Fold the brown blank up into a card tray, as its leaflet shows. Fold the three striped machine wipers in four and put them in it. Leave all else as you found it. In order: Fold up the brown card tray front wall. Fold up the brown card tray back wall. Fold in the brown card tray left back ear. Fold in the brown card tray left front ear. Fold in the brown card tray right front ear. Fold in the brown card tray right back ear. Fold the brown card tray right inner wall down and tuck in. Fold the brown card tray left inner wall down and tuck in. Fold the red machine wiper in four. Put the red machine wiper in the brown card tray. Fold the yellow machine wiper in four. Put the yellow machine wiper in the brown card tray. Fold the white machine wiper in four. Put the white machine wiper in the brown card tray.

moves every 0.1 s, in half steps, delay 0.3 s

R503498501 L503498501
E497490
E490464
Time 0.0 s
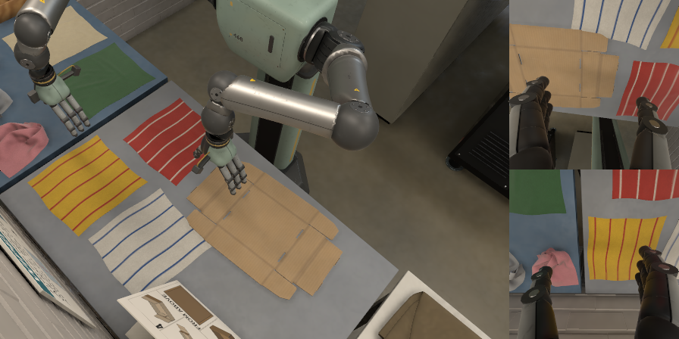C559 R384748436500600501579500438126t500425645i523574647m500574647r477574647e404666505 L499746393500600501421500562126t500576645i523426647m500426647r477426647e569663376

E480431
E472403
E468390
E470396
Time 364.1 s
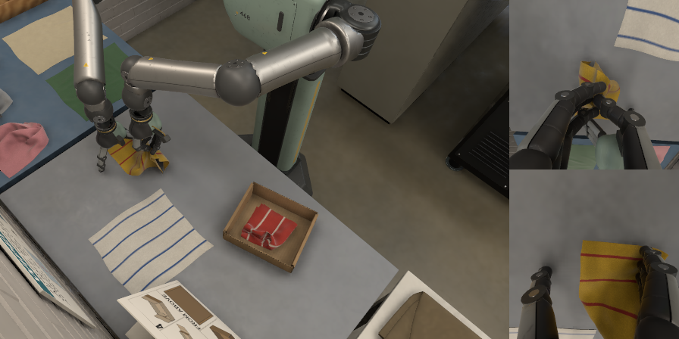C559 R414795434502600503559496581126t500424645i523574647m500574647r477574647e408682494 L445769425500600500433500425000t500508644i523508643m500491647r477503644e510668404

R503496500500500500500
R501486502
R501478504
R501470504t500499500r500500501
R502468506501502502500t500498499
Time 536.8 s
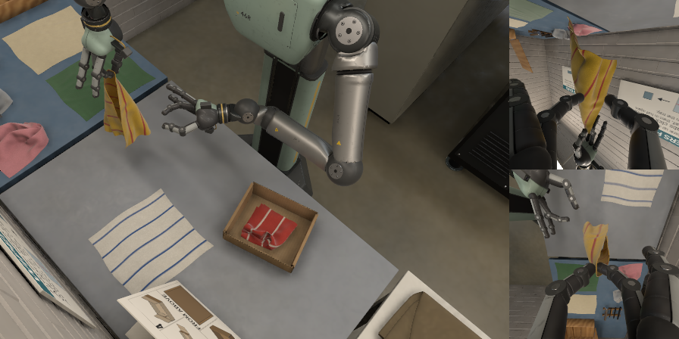C559 R430698434500600500440500420000t500494645i523578645m500510648r477587641e425615509 L460746435401507486514500401031t500525645i523399631m500477647r477398629e585734393

R501500502500476500500 L502506483500526500500
R502498503500474500500 L500506484500526500500
R502498503500474500500e507492499 L499506486500526500500
R502498503500472500500 L497506487499528498500
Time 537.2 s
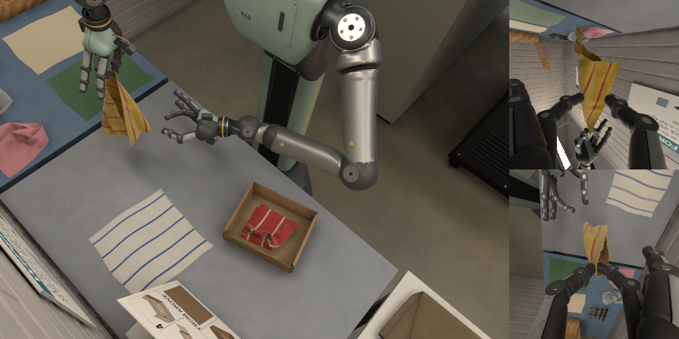C559 R430698434500600500457500410000t500494645i523578645m500510648r477587641e425615508 L461748431400506506494500400031t500525645i523399631m500477647r477398629e590722383

R501498502500472500500 L496506485499528498500
R501498502500472500500 L495506484500528500500
R501498502500474500500 L496506485502526499500
R500498503500472500500 L496504485500526500500
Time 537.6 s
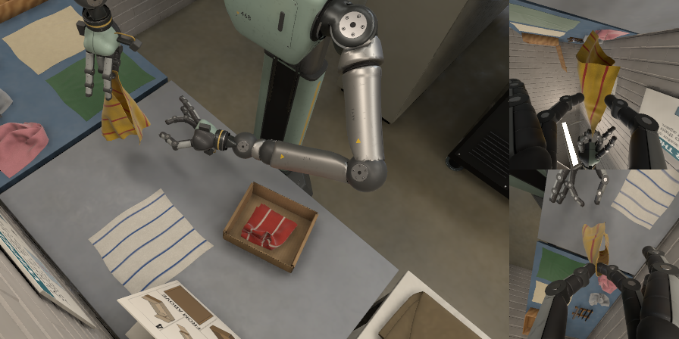C559 R430698434500600501476500403000t500494645i523578645m500510648r477587641e426613509 L461750428404507526474500403031t500525645i523399631m500477647r477398629e591713378

R501498504500472500500 L494504487500526500500
R502498503500474500500 L494504487499526498500
R501500502500474500500 L493504488499524498500
R501500502500474500500e508494497 L493504488500524500500
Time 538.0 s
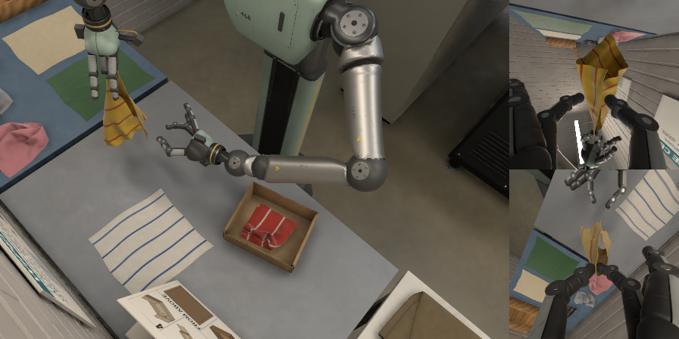C559 R430698434500600501497501400000t500494645i523578645m500509648r477587641e427613509 L460751425411506545455500411031t500525645i523399631m500477647r477398629e589707375

R502498503500474500500 L493504488500522500500
R502498503500476500500 L491502489500522500500
R502498503499478498500 L493502491500522500500
R501498502500480500500 L493502491500520500500
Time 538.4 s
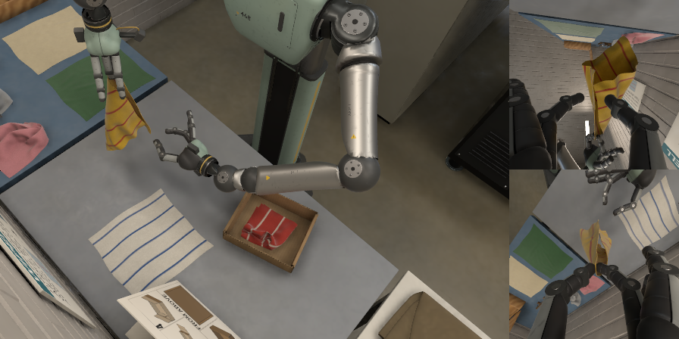C559 R430698434500600501516501401000t500494645i523578645m500509648r477587641e428612509 L459753422420507560440500420031t500525645i523399631m500477647r477398629e583704374

R501498502500480500500 L494504492500518500500
R501498502500480500500 L495502494500516500500
R502498503500482500500 L495500494500514500500
R502498503500486500500 L495500494498512501500
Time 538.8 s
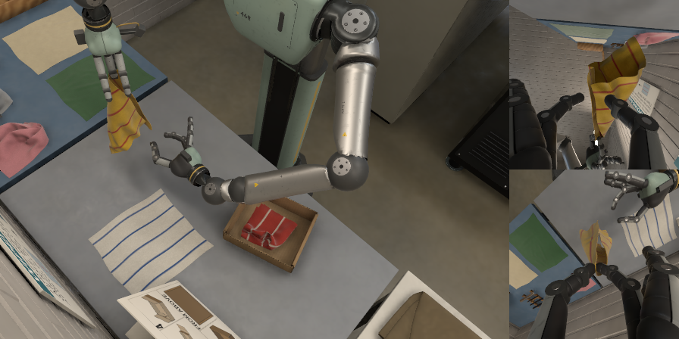C559 R430698434500600501531501405000t500494645i523578645m500509648r477587641e428611509 L457753420429507571429500429031t500525645i523399631m500477647r477398629e576703373

R502498503500488500500
R501500502500490500500 L500498500500502500500
R501500502500492500500
hold
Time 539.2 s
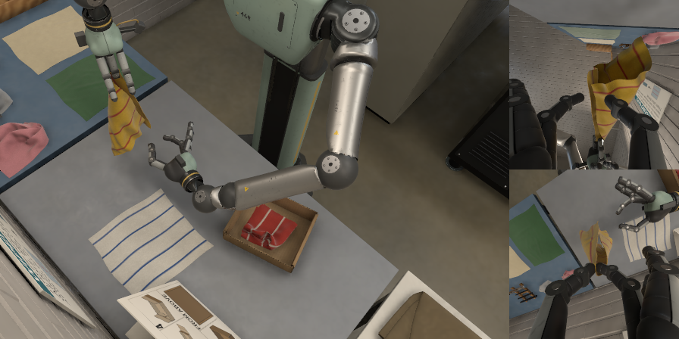C559 R430698434500600501544501410000t500494645i523578645m500509648r477587641e429611509 L456754418438507578422500438031t500525645i523399631m500477647r477398629e570703374

R502498503498498501500
hold
hold
R501498502
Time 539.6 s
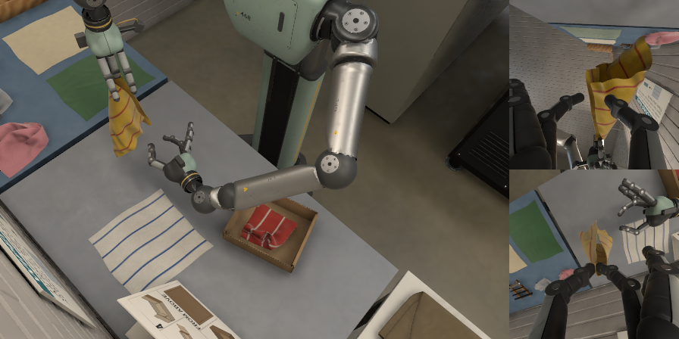C559 R430698434500600501548501412000t500494645i523578645m500509648r477587641e429610509 L456754418438507578421500438031t500525645i523399631m500477647r477398629e569703374

hold
hold
hold
hold
hold
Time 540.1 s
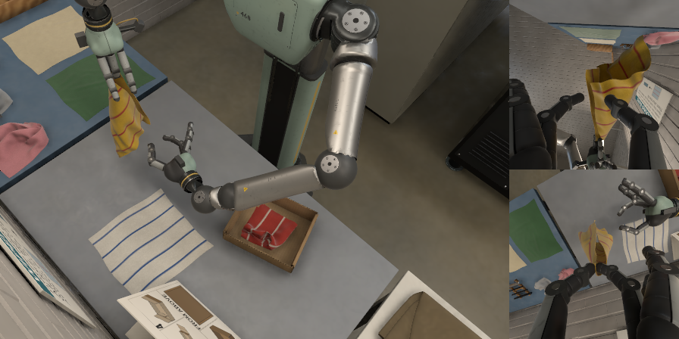C559 R430698434500600500548500412000t500494645i523578645m500509648r477587641e429610509 L456754418438507578421500438031t500525645i523399631m500477647r477398629e569703374

R502498503 L500500503
hold
hold
hold
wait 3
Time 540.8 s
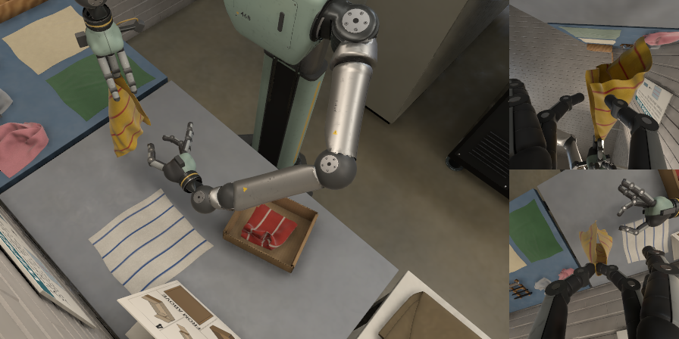C559 R430698435500600500548500412000t500494645i523578645m500509648r477587641e429610510 L456754418438507578421500438031t500525645i523399631m500477647r477398629e569703374

hold
hold
hold
hold
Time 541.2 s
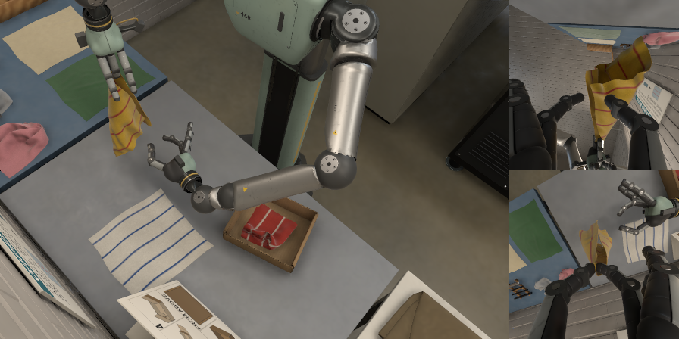C559 R430698435500600500548500412000t500494645i523578645m500509648r477587641e429610510 L456754418438507578421500438031t500525645i523399631m500477647r477398629e569703374

hold
hold
hold
hold
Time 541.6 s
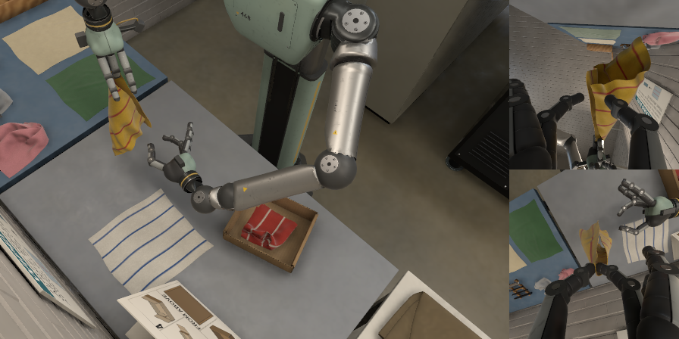C559 R430698435500600500548500412000t500494645i523578645m500509648r477587641e429610510 L456754418438507578421500438031t500525645i523399631m500477647r477398629e569703374

hold
hold
hold
hold
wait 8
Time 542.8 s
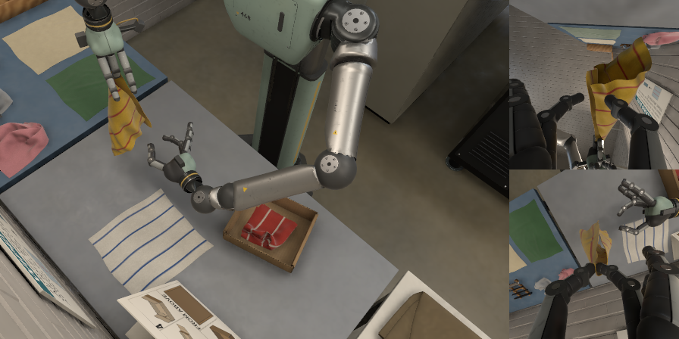C559 R430698435500600500548500412000t500494645i523578645m500509648r477587641e429610510 L456754418438507578421500438031t500525645i523399631m500477647r477398629e569703374

hold
hold
hold
hold
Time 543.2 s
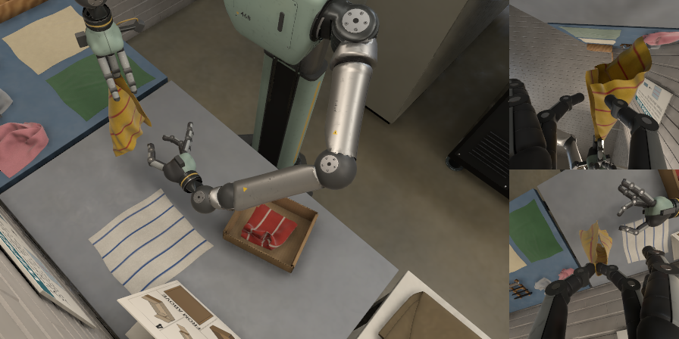C559 R430698435500600500548500412000t500494645i523578645m500509648r477587641e429610510 L456754418438507578421500438031t500525645i523399631m500477647r477398629e569703374

hold
hold
hold
hold
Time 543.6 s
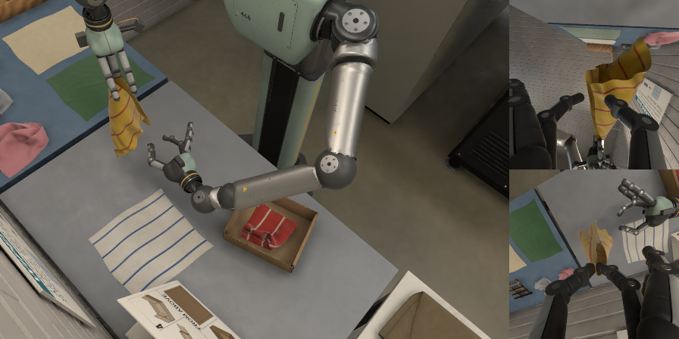C559 R430698435500600500548500412000t500494645i523578645m500509648r477587641e429610510 L456754418438507578421500438031t500525645i523399631m500477647r477398629e569703374

hold
hold
hold
hold
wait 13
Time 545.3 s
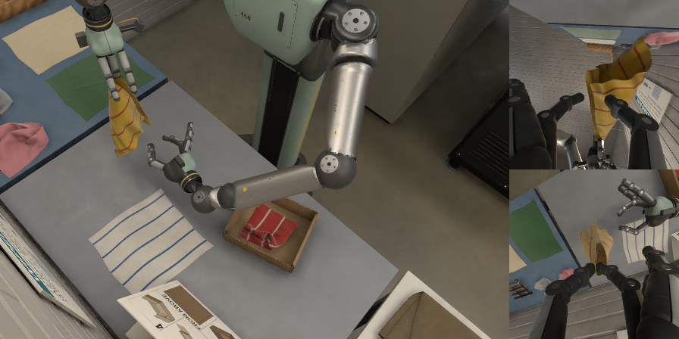C559 R430698435500600500548500412000t500494645i523578645m500509648r477587641e429610510 L456754418438507578421500438031t500525645i523399631m500477647r477398629e569703374

hold
hold
hold
hold
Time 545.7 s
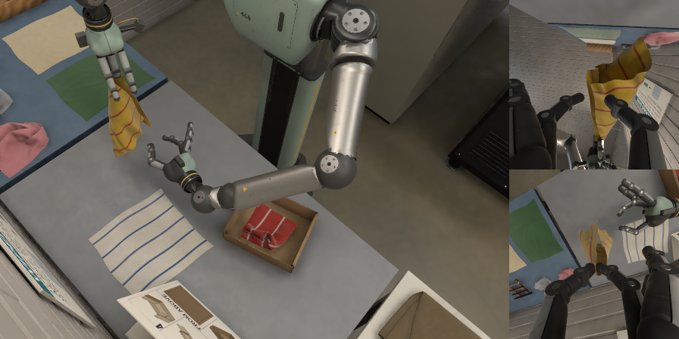C559 R430698435500600500548500412000t500494645i523578645m500509648r477587641e429610510 L456754418438507578421500438031t500525645i523399631m500477647r477398629e569703374

Li500498498
L504500505500498500500
L507500509500494500500t500495499i500499499m500507498r500501501
L509500511500492500500t500499500i500498498m500501500r500499500
R502498503 L510500513500492500500t500498499m500503499e512498499
L510500515500490500500t500492498i500499499m500510497r500504503
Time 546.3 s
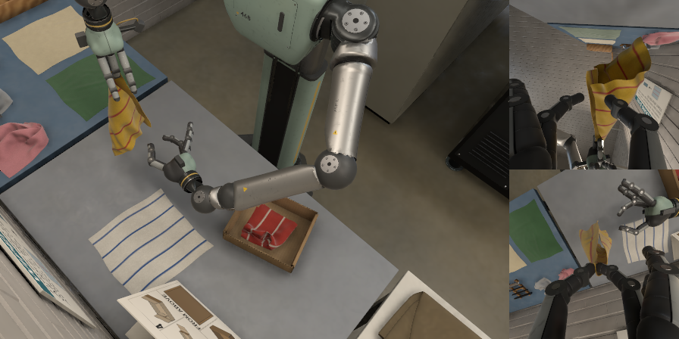C559 R430698435500600500548500412000t500494645i523578645m500509648r477587641e429610510 L456754418438507578422500438031t500525645i523400631m500477647r477398629e569703374

L510500515500488503500t500499500i500497497m500501500r500501500
L511504517500488503500t500495499i500499499m500507498r500501500
L509502518501488502500t500502501i500496496m500494502r500496496
L507502522500486500500t500502501r500493494
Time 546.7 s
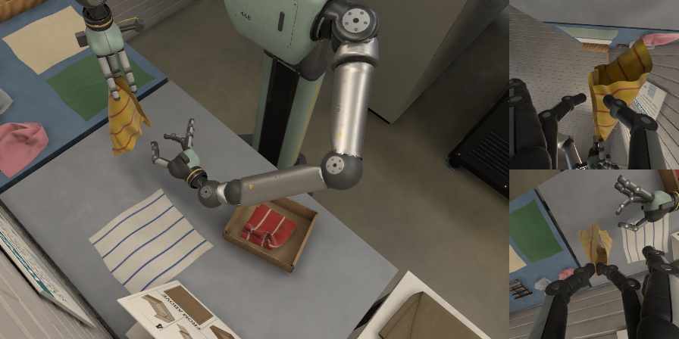C559 R430698435500600500548500412000t500494645i523578645m500509648r477587641e429610510 L457755421433507574426500433022t500522644i523401632m500482645r477399631e573703373

L506502521500484500500i500496496
L505502522501484502500i500498498r500496496
L505502522501484502500r500498498
L502502522501484502500
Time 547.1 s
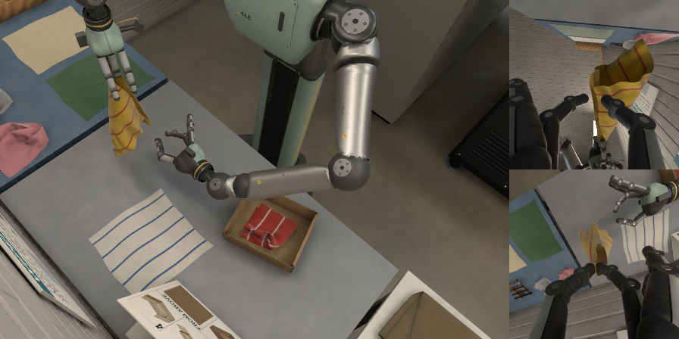C559 R430698435500600500548500412000t500494645i523578645m500509648r477587641e429610510 L459755424426506567433500426020t500520644i523401633m500482646r477402633e578705374

L498502520501482502500i500498498
L495502519501482502500
L495500519498484501500
L489502521500482500500
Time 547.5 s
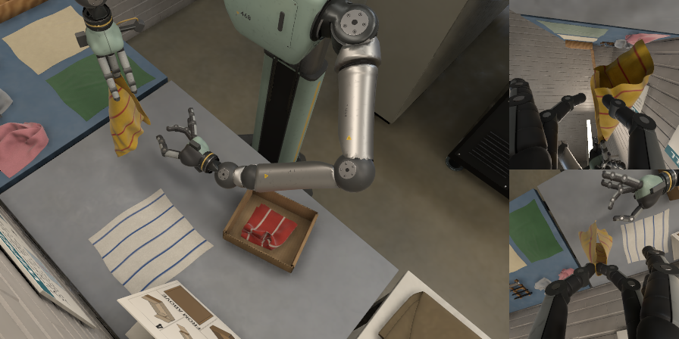C559 R430698435500600500548500412000t500494645i523578645m500509648r477587641e429610510 L459756428419505559441500419024t500521645i523402634m500480646r477398629e582708375

L483502524500482500500
L478502527500484500500
L473502527500486500500
L470500526501488502500e469522512
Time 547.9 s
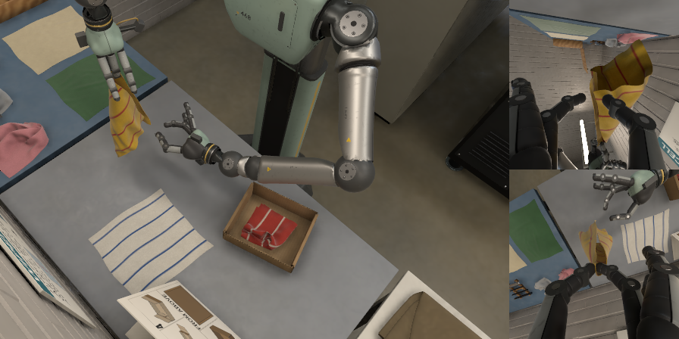C559 R430698435500600500548500412000t500494645i523578645m500509648r477587641e429610509 L457757432411504546454500411024t500521645i523404635m500480646r477397629e583713378

L472498522
L474496518
R501498502 L476496514
L477496510
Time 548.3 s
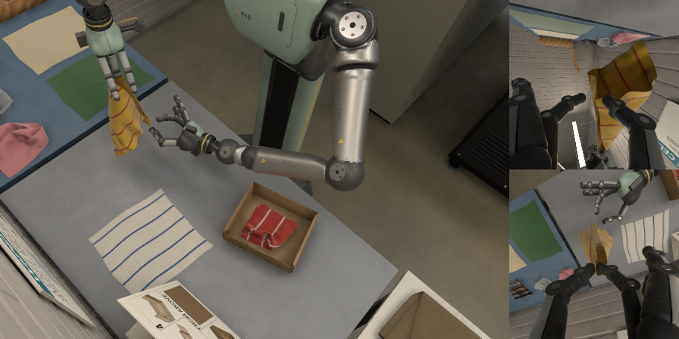C559 R430698435500600500548500412000t500494645i523578645m500509648r477587641e429610509 L451757437407504537463500407024t500521645i523404635m500480646r477397629e578719381

L478494507
L482494506
L487494506
L494498502
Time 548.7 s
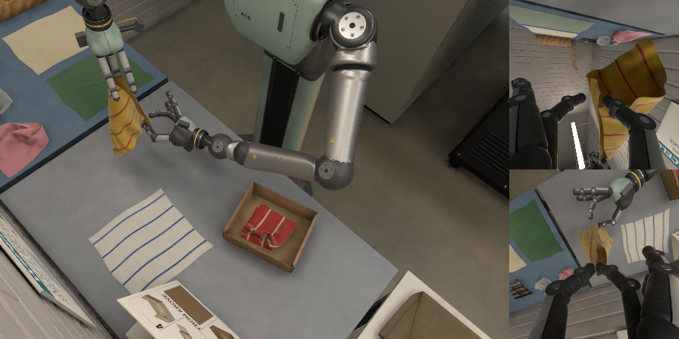C559 R430698435500600500548500412000t500494645i523578645m500509648r477587641e429610509 L445757440407503536464500407024t500521645i523404635m500480646r477397629e573720382

L498498501
hold
hold
hold
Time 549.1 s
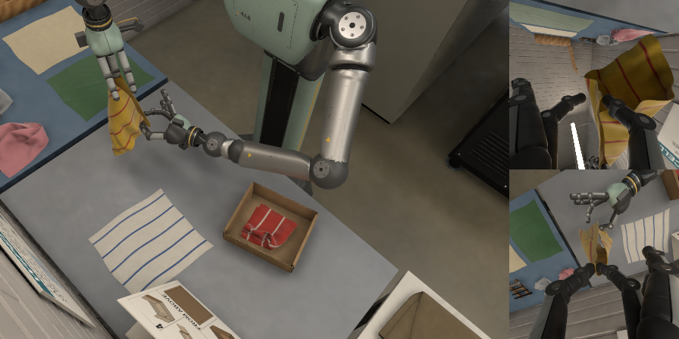C559 R430698435500600500548500412000t500494645i523578645m500509648r477587641e429611510 L442756441407503536464500407024t500521645i523404635m500480646r477397629e570721383

hold
hold
hold
hold
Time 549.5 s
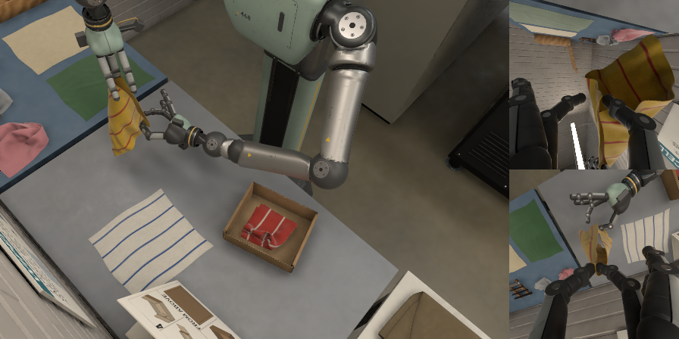C559 R430698435500600500548500412000t500494645i523578645m500509648r477587641e429611510 L442756441407503536464500407024t500521645i523404635m500480646r477397629e570721383

hold
hold
hold
L500498500t500499500i500493494m500501500
